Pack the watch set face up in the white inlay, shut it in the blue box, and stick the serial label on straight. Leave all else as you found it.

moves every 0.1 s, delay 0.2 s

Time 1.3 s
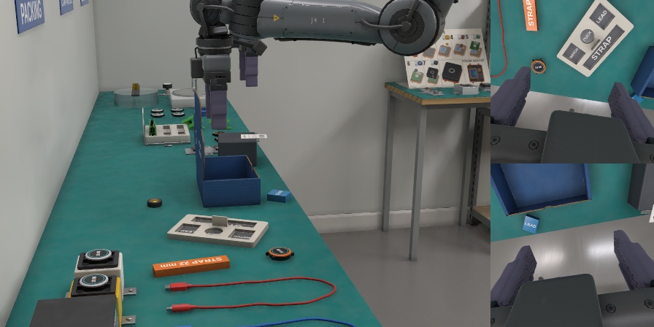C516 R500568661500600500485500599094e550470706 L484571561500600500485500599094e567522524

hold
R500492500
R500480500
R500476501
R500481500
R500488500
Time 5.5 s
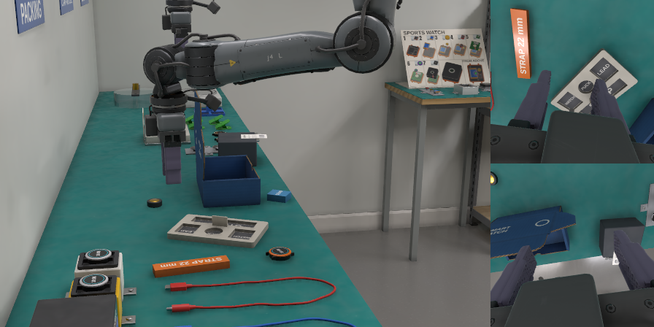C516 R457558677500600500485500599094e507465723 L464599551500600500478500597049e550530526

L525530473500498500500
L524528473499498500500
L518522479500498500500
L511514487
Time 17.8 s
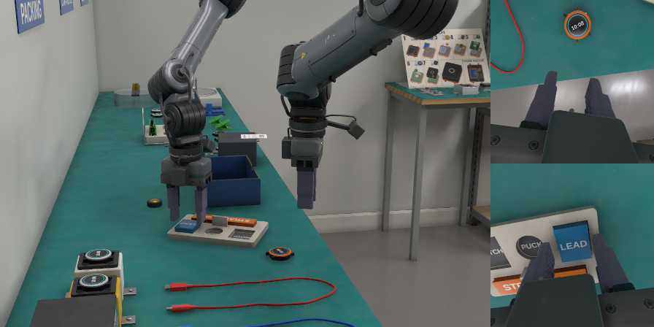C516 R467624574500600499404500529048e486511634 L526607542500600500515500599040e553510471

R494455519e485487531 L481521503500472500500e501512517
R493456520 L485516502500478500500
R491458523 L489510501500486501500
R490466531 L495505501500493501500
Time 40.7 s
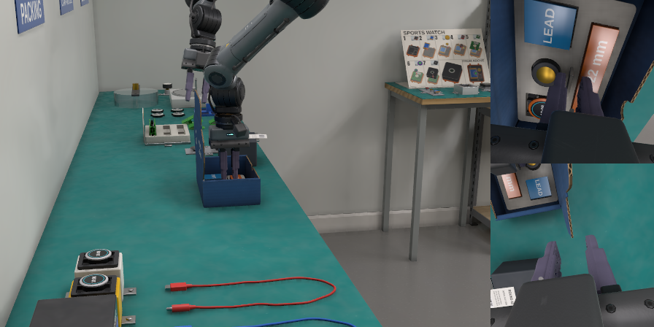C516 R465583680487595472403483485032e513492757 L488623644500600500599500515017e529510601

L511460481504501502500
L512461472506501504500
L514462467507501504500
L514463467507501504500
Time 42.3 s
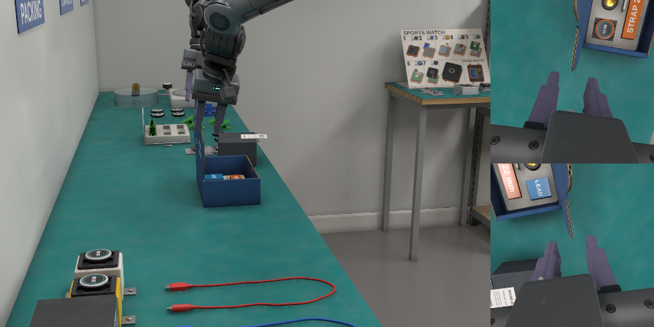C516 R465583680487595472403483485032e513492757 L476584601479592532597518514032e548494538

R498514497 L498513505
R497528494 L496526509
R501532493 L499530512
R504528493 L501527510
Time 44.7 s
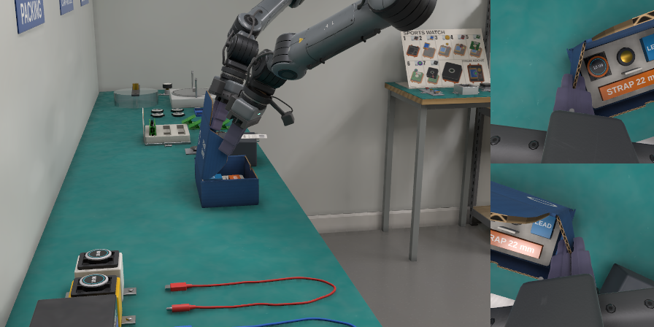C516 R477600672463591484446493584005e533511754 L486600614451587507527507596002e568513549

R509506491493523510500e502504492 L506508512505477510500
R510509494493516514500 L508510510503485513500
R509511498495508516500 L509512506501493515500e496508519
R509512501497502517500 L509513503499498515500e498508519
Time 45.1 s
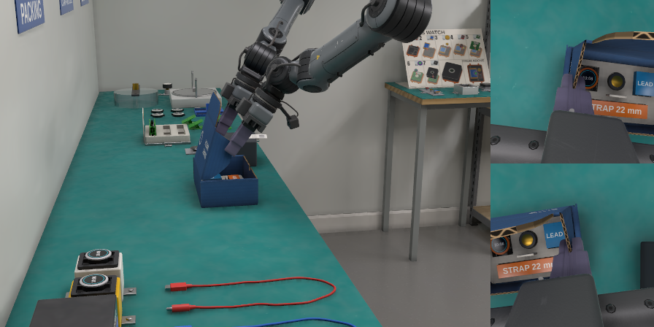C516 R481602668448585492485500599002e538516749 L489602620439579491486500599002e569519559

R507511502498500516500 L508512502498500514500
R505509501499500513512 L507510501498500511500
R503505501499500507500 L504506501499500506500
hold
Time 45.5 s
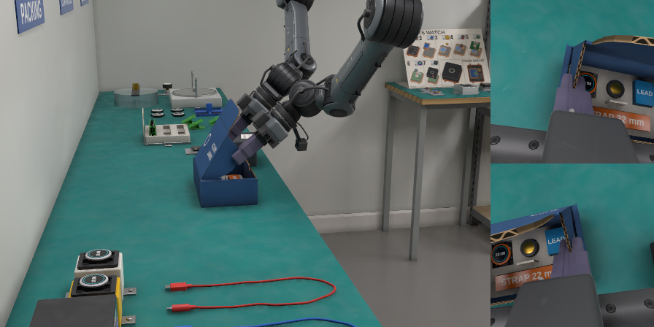C516 R485606668428569490488502599002e535517743 L492607621422561487482498598002e569523569

R499500500
hold
hold
hold
hold
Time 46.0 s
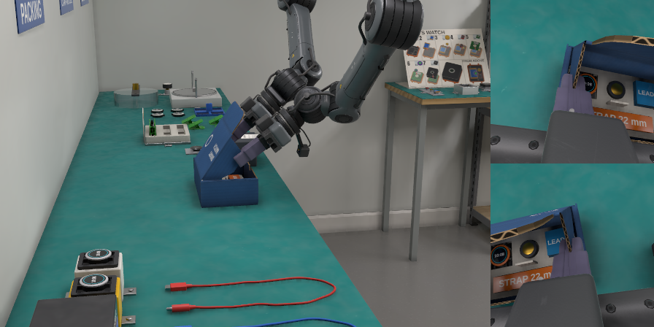C516 R485607668426566490488502599002e536518741 L492608621420558487482498598002e570525572

hold
hold
R503498500
R516486502
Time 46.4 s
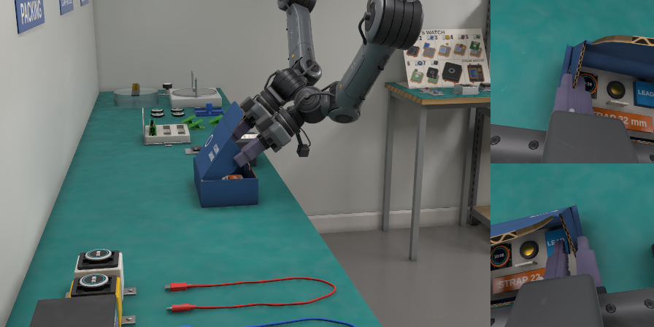C516 R485607668425566490488502599014e536518741 L492608621420558487482498598002e570525572

R530474504501499500540e496495510
R531471504504495500500e491492511
R523472503508490499500e488490511
R515473503512485498500e483485513
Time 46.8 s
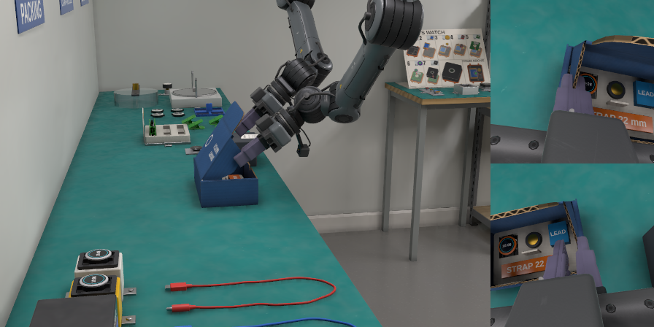C516 R493599669426566489486501599014e535517743 L492608621420558487482498598002e570525572

R509475502516480497500e480480515
R506476501518478497500e480478516
R506477500517478497500e482477516
R504479499517478497500
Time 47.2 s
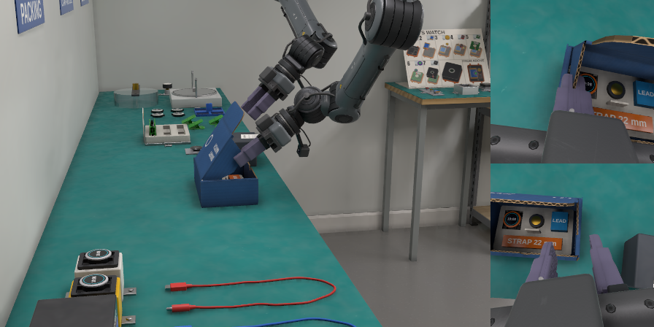C516 R499589670431570485466486593041e528510749 L492608621420558487482498598002e570525572

R501480496517478497500
R497481491517478496500
R493483488517478496500
R488486486516479497500
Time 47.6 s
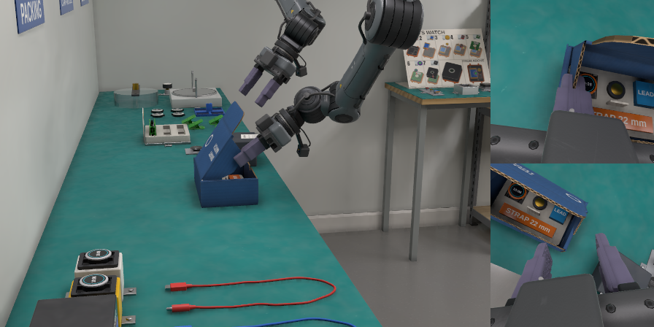C516 R501578668441579483433464565054e522501757 L492608621420558487482498598002e570524572

R485489483515480497500
R482490481515480497500
R479489479517479497500
R477490479517478497500
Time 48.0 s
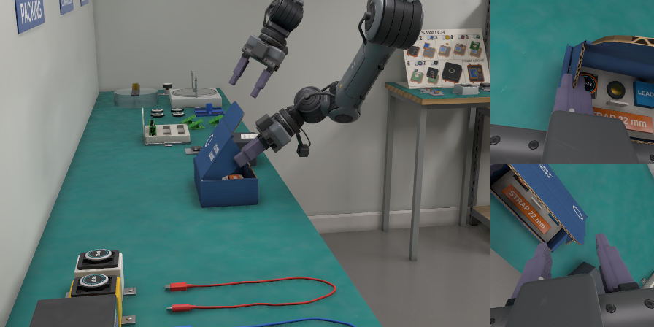C516 R495572661450585486416456530054e533508759 L492608621420558487482498598002e570524572

R478493479517478497500
R479505478512485498500
R480520474505494499500
R489524482
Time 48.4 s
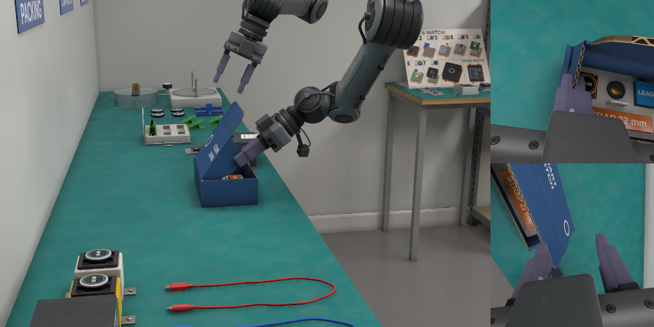C516 R487569653457590492410457493054e543522739 L492608621420558487482498598002e570524572

R504517494500500501500
R515512501
R516512503
R514515502
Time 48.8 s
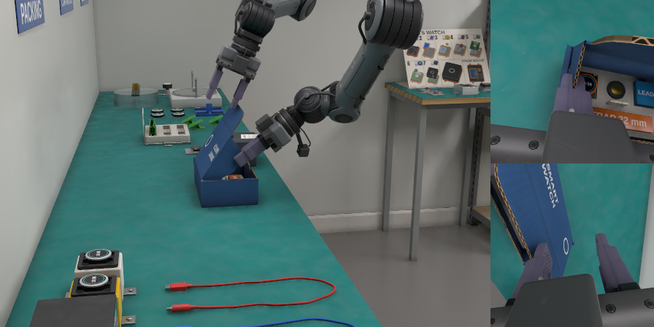C516 R484578646458591494410458486054e535519732 L492608621420558487482498598002e570524572

R513519502
R509523502 L500500500
R504524501
R505520501 L501503500500500502500
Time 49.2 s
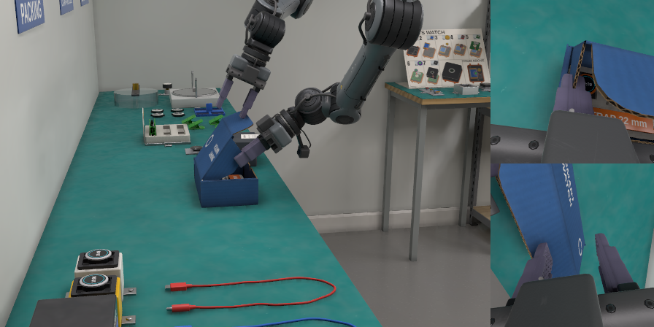C516 R489584646458590494411457487054e533518735 L493608621419557487482498598002e570525573

R510514501 L503507500499500507500
R510509502 L504507501499500507500
L502503501
L500500501500500500500
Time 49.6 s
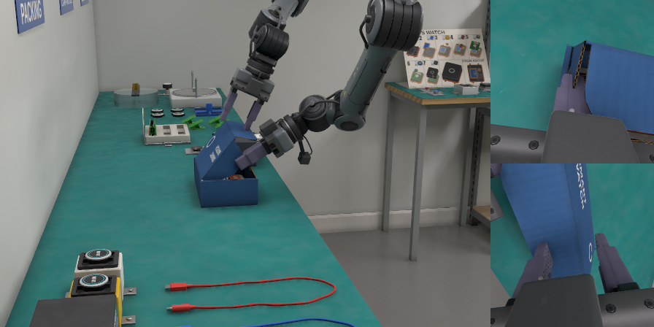C516 R491591647458590494411457487054e531517735 L493610621415551486483498598002e571526576

R501501501 L500500500500500499500
L500500500500500499514
hold
hold
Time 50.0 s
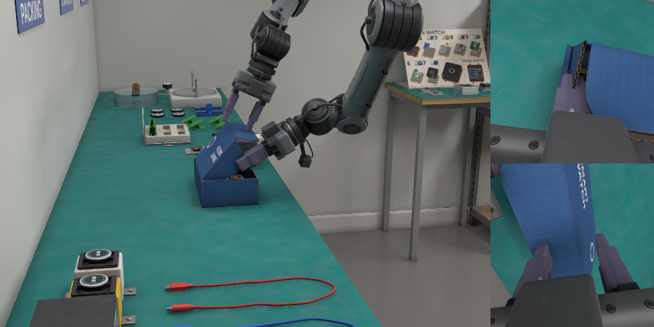C516 R492592647458590494411457487054e531517735 L494610621414550486482498598002e572526578

hold
hold
hold
hold
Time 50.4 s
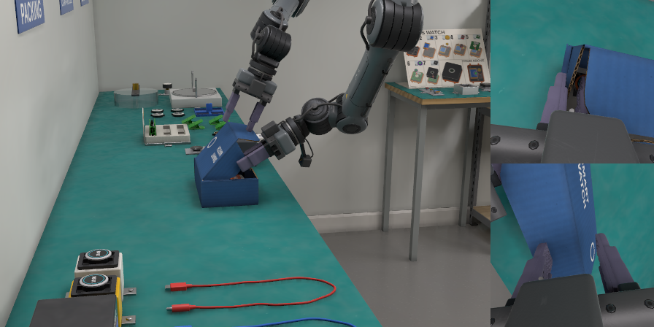C516 R492592647458591494410458486054e531517735 L494610621415550486483498598016e571526578

R498501500 L511493502
R496501500 L528482505e511499488
L532482495502503496500e510492468
L521488478505507491500e503480443
L501494466508510487500
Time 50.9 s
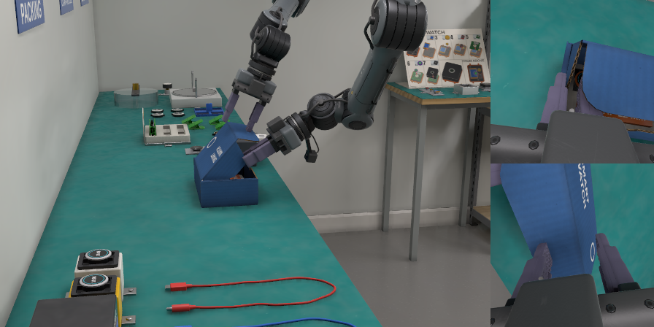C516 R492592647458591494410458486054e532517735 L499606622415550486483498598016e574526575

L485500466510512484500
L470504474510512484500
L459506484509512485500
L452507492508511485500e467478487
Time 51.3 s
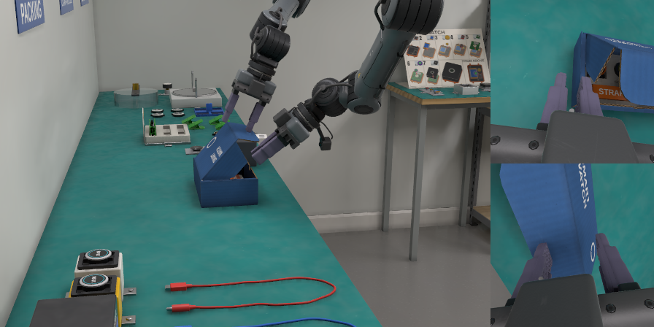C516 R492592647459591494410458486054e532517735 L502603610425566504495489599016e572513549

L450507493508510485500e462484498
L451510498508510485500
L456515508508510485500
L463520522507509487500
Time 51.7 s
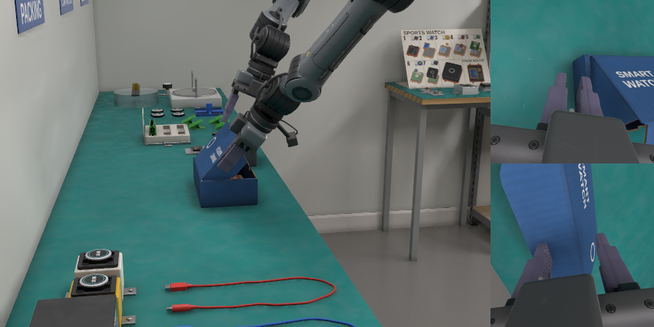C516 R492592647459591494410458486054e532517734 L485606606440577521507478597016e559504541

L473526533506508489500
L486526534505507491500
L497522527503504494500
R498504499 L503515514
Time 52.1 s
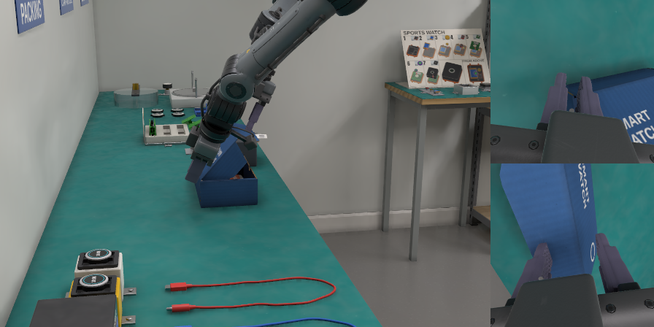C516 R492592647459591494410458486054e532517734 L467614612461584538515465593016e541507559

R497512497 L503507505
R497518494
R498521491
R499522489
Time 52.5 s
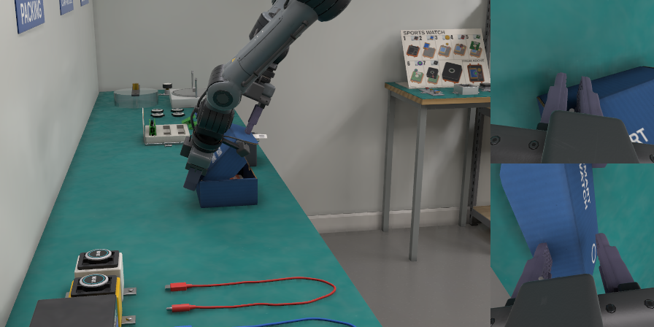C516 R491594647458591494410458486054e531517733 L465622622469585543517460590016e536509571

R499522489
R500521491
R501518495
R502517499
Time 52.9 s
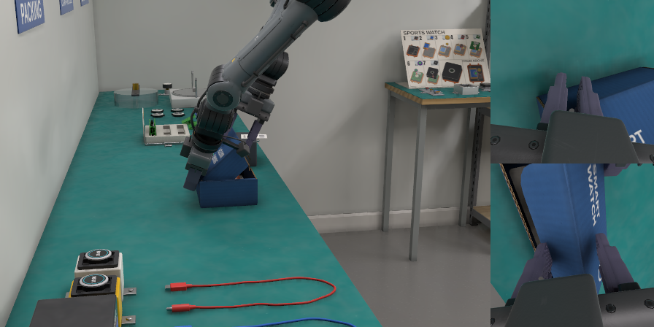C516 R491604643458591494410458486054e530517727 L465622622469585543516460590016e536509571

R503516501
R504513501500500496500
R505510502502500489500
R507507502503500485513
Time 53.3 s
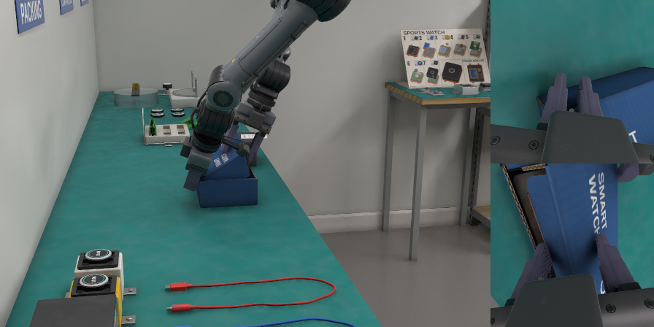C516 R492610642458590494411457487055e530518723 L465622622469585543516460590016e536509571

R508507502503500484500
R509510502502500485500
R509511502501500489500
R506511502501500493500 L502501500
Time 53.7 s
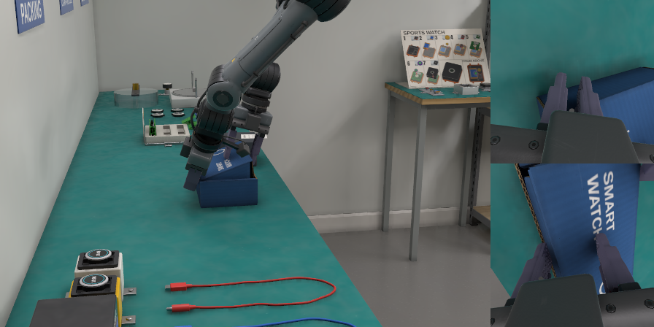C516 R494613642475597497404475486054e534520719 L465622622469585543516460590016e536509571

R504512502
R503511502
R502508501
R502506501
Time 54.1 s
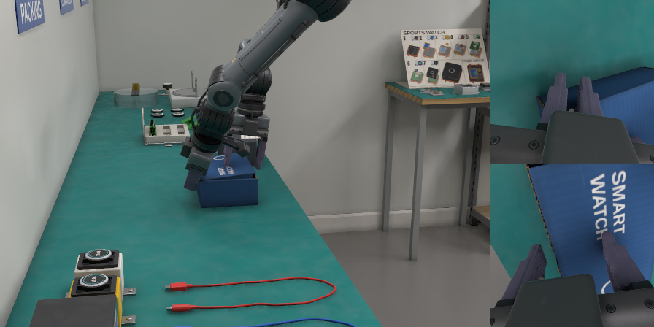C516 R496617642485599498402485485069e535520714 L465622622469585543516460590016e536510571

hold
hold
R503491503 L499490500500502500500
R503481508500500499484 L498480502499504500484
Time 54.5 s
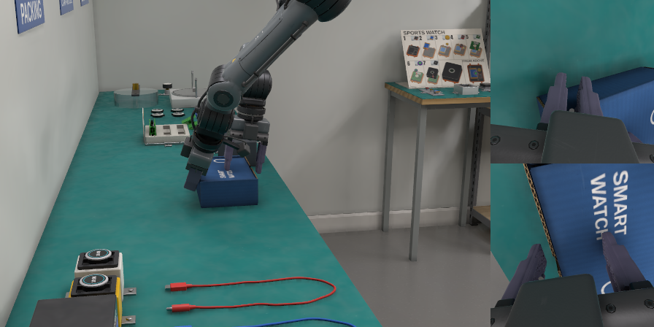C516 R496619642485599498402485485068e535520713 L465622622469585543516460590016e536509570

R504479521 L497479504498511503500
R506483536 L501484508497520506500e489486492
R509488545 L505487511497524507500e487486495
R508489545 L506488510497524506500e488488496
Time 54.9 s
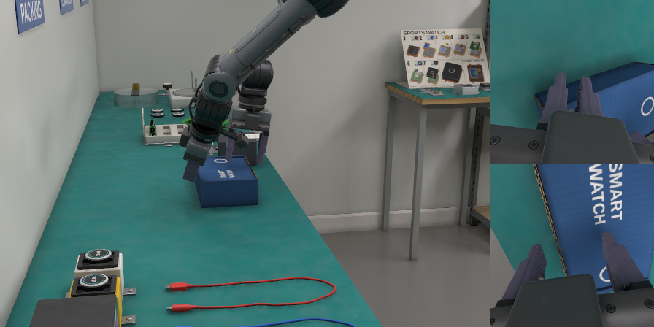C516 R497613647486599497402486485068e537522721 L465615622472585544525462589016e535507566

R508489544 L506488509497523506500e489488497
R508489544 L506487510497524506500
R509490545 L506488510497524506500
R508490543 L506488510497524507500
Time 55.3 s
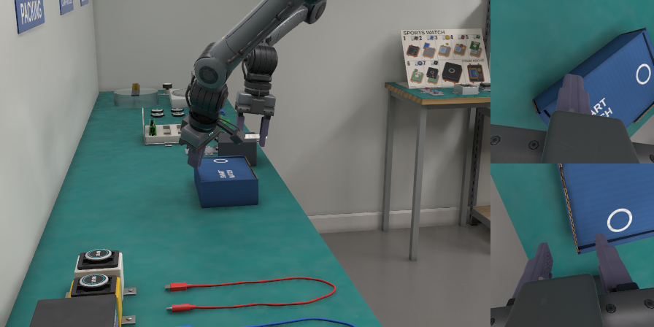C516 R500608664486599497402486485052e543522740 L467611627479585548555469578000e530501564

R507492533 L507488509497523507500
R504495521 L507488508496523506500
R501498509 L506488508496524506500
L505488508497523506500
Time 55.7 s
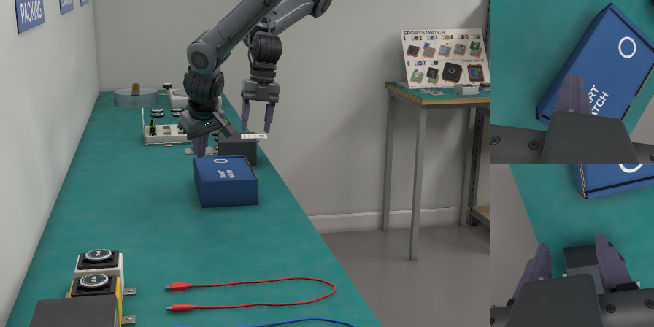C516 R504603684486599497402486485052e549518756 L470604632489586550585482549000e525495564

L504491506498517505500
L504494504498511503500
L502498502499506501500
L500499501
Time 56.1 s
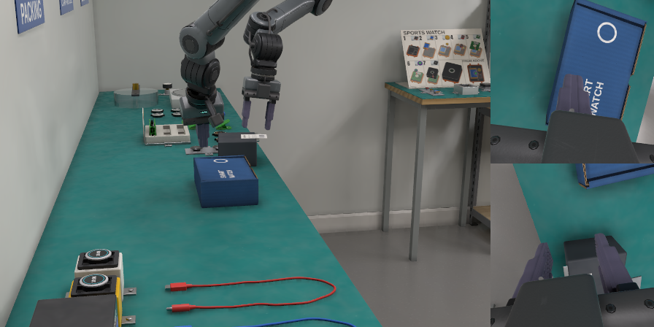C516 R505602687486599498402486485052e550517758 L473599635498588548598492520000e520490565

hold
hold
hold
hold
R504501508500501507500
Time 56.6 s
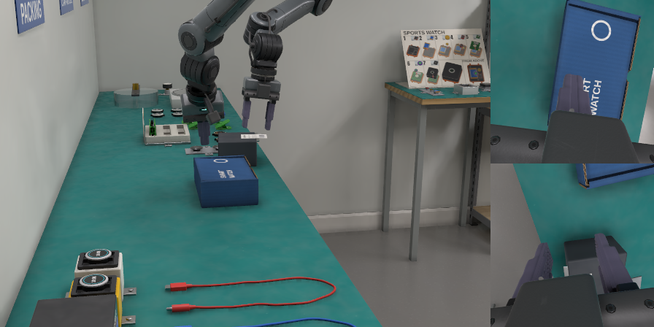C516 R505602687486599498402486485052e550517757 L473599635499588547599493515000e519489566

R509501515499503514500
R513501520499503515500e492472538
R511500518499503515500e485474528
R509500517498503514500
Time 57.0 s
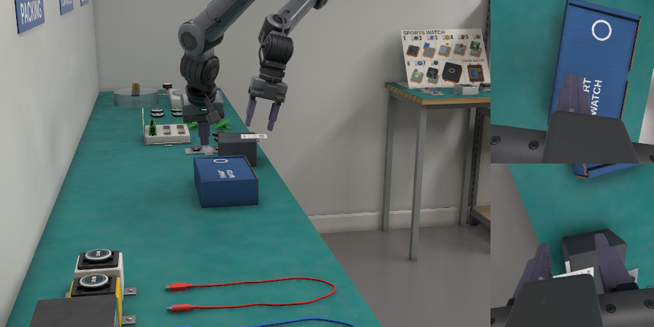C516 R507603691473596498404473488052e551513765 L473599635499588547599493515000e519489566

R511500517498502514500
R510500518499503515500
R509500518499503515500
R511500520499503516500
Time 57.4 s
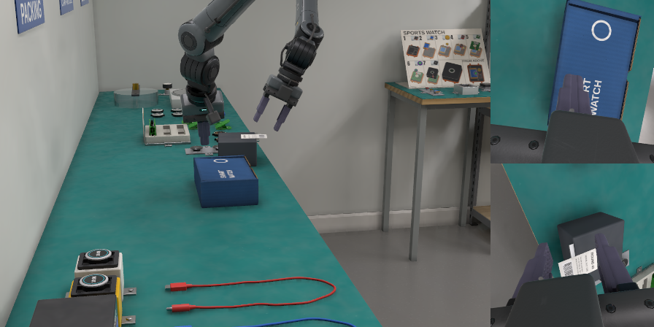C516 R512603699453588497412453492052e545504774 L473599635499588547599493515000e519489566

R513499523498504519500e518518487
R513499523498504520500e531521489
R512499518499503516500e532517492
R507498511500503510500e524511495
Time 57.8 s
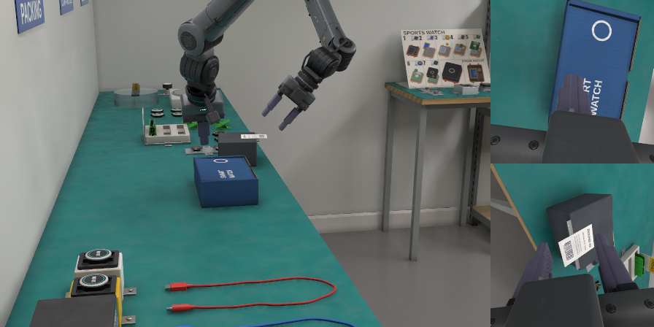C516 R516603707435576498424435496052e547508770 L473599635499588547599493515000e519489566

R502499505e513505497 L499500500
R500500501
hold
hold
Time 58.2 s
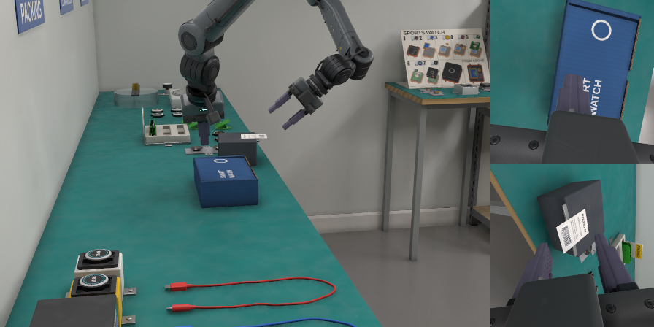C516 R520602712424564499436424499052e557513768 L473599635499588547599493515000e519489566

R494508506500499500500e502499503
R488515511500498500500e504497506
R484517511500498500500
R483517507
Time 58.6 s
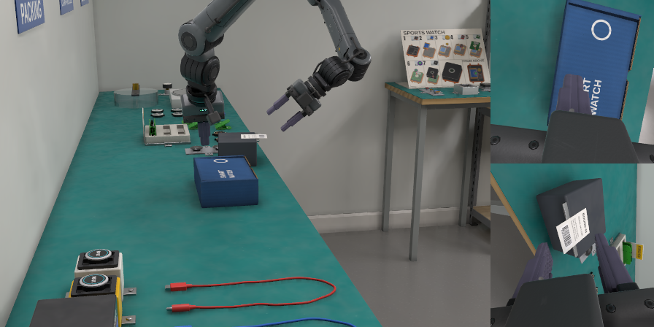C516 R518605714423564499436423499052e558513769 L473599635499588547599493515000e519489566

R483515503
R486513500
R489509499
R493506500
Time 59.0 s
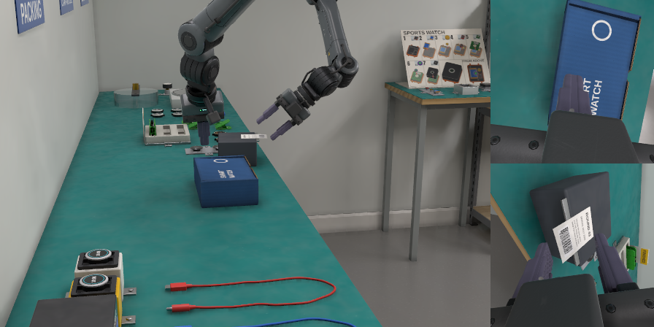C516 R510612717423564498436423498052e557512769 L473599635499588547599493515000e519489566

R497503501
hold
hold
R500499500500500500460
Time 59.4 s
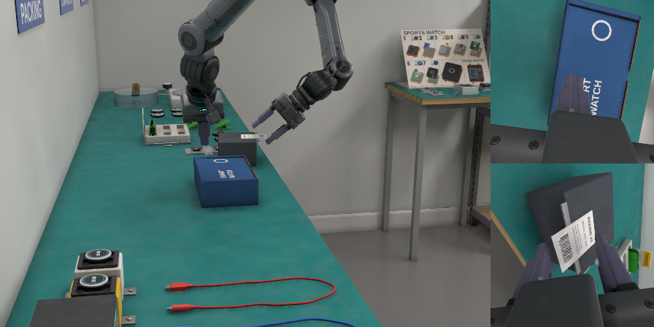C516 R508614716424564498436423498052e556513767 L473599635499588547599493515000e519489566

R500500500500500500460
R500500500500500500460
hold
R500500500500500500460
R500500500500500500464
hold
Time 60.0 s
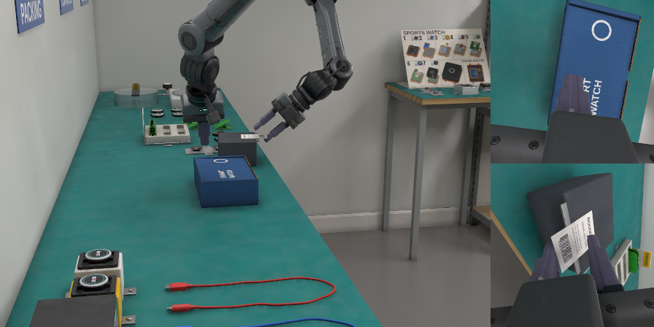C516 R508614716424565498435424498028e556513767 L473599635499588547599493515000e519489566

hold
hold
hold
R500499500
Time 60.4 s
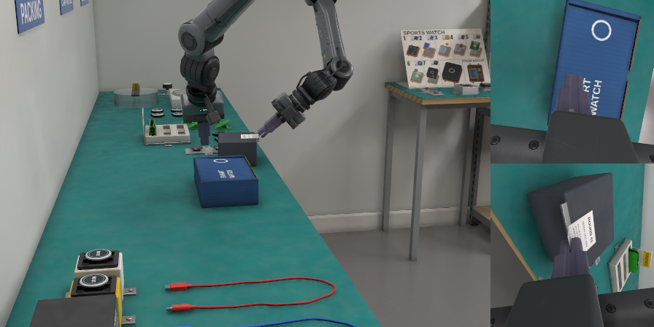C516 R508614716424564498436424498000e556513767 L473599635499588547599493515000e519489566

R502493500
R505485500
R509475500
R508468498
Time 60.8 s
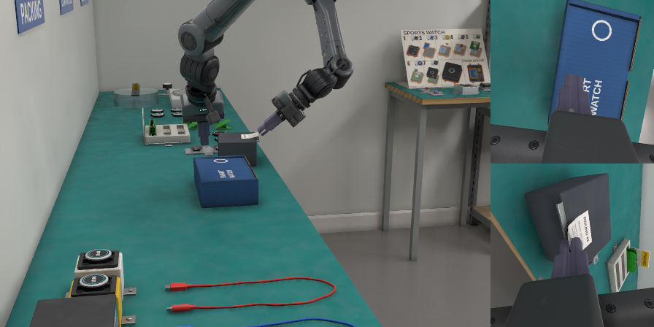C516 R508612716423564498436423498000e556513768 L473599635499588547599493515000e519489566

R500478487500499500500e495496503
R491492473500498499500e490505490
R484498461500498499500e489511481
R483499457500498498500e488513477
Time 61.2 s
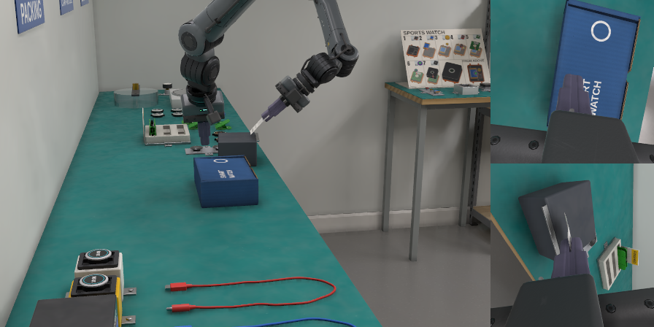C516 R510601713424565497435424497000e555509772 L473599636499588548599493515000e519489566

R482499456500498498500
R482499455500498497500
R482499454500498497500
R483499455500497498500
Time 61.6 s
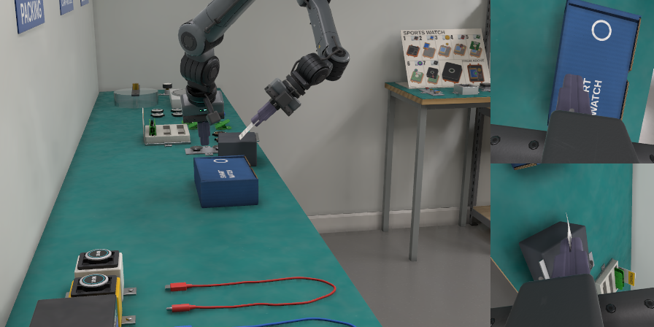C516 R502601693426567495433426495000e550514763 L473599635499588547599493515000e519489566

R484499455500497498500e487508471
R483498456501498497500
R482498455500498497500
R483499455500498498500
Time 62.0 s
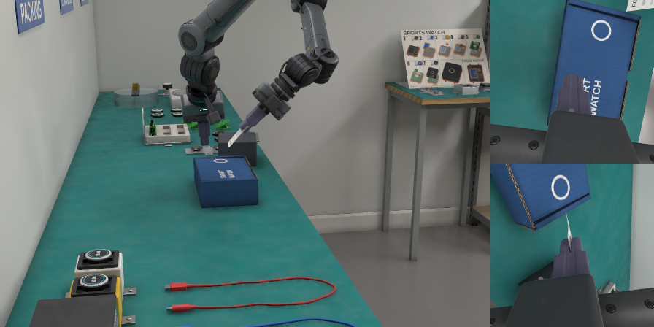C516 R494600673429570492431428492000e545519750 L473599635499588547599493515000e519489566

R483499456500497498500
R484500458500497497500
R490506474
R497511489
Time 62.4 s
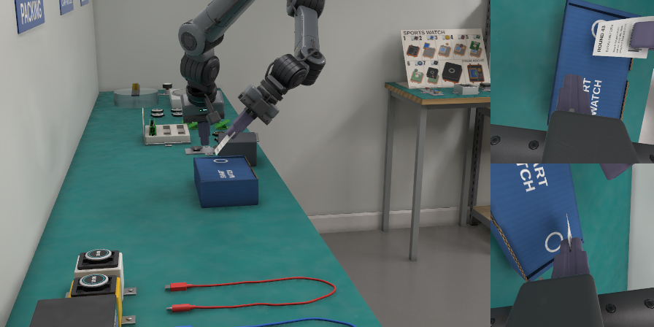C516 R486600653432572490429431489000e541522736 L473599635499588547599493515000e519489566

R500508499
hold
R500500500
hold
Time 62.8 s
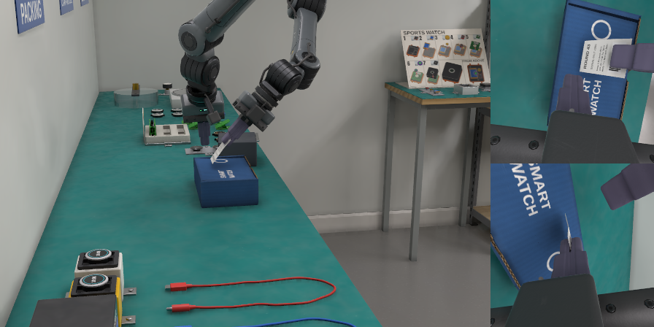C516 R485603648433573490428432489000e542523729 L473599635499588547599493515000e519489566

hold
hold
R498507500 L502506505
R498514499 L503512510
